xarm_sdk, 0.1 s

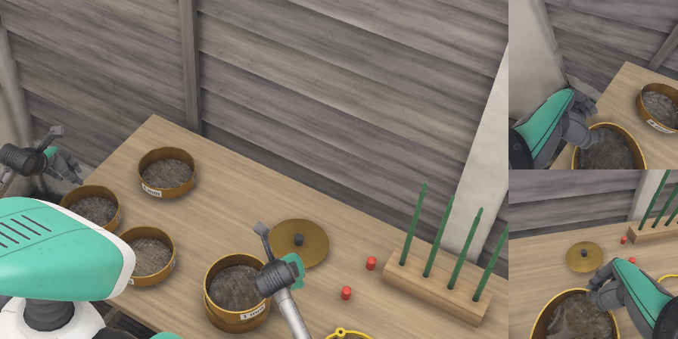R 512 -138 98, 10 58 -81, 86 -45 -22, 0, tips 14 40 123, 21 50 124, 5 54 125, -13 51 120, -28 50 110. L 501 412 88, 32 -48 -82, -61 -77 21, 30, tips 15 -24 125, 21 -70 125, 4 -69 125, -12 -70 122, -27 -72 109. Camera -303 -571 1457, 58 34 -74, 53 -85 2
right.set_servo_cartesian([512.4, -138.2, 97.6, -164.7, -33.3, 53.7])
right.set_gripper_position(0)
right.move_thumb(14.1, 39.6, 123.5)
right.move_index(21.0, 50.2, 124.5)
right.move_middle(5.2, 54.0, 125.3)
right.move_ring(-12.5, 50.6, 120.5)
right.move_little(-27.5, 50.1, 109.5)
left.set_servo_cartesian([500.7, 411.8, 88.0, 165.6, -32.1, -30.5])
left.set_gripper_position(264)
left.move_thumb(15.3, -24.4, 124.5)
left.move_index(21.0, -69.5, 125.0)
left.move_middle(4.1, -68.9, 125.0)
left.move_ring(-12.5, -69.9, 121.6)
left.move_little(-27.2, -71.8, 109.4)

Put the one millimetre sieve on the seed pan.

right.set_servo_cartesian([511.1, -137.6, 95.9, -163.8, -30.9, 53.3])
right.move_thumb(24.1, 74.8, 103.5)
right.move_index(19.1, 32.2, 115.5)
right.move_middle(4.7, 40.9, 118.2)
right.move_ring(-12.1, 48.1, 119.4)
left.set_servo_cartesian([500.7, 412.2, 88.1, 165.6, -32.1, -30.5])
left.set_gripper_position(268)
left.move_thumb(15.4, -24.0, 124.6)
left.move_index(21.0, -69.7, 125.0)
left.move_middle(4.1, -69.1, 125.0)
left.move_ring(-12.5, -69.8, 121.7)
left.move_little(-27.2, -71.6, 109.4)
